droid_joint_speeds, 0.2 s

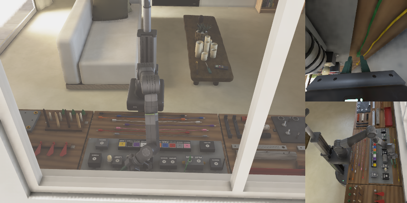R joints -8 73 70 -63 52 -50, 720 -99 37, 18 -68 -71, 97 25 0, 24. Torso joints 524. Base. Camera 1779 117 1422, -78 -3 -63, -4 100 0

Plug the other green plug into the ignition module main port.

[0.12, 0.17, -0.22, 0.00, -0.02, -0.09, 0.79, 0.000, 0.000, 0.000, 0.00]
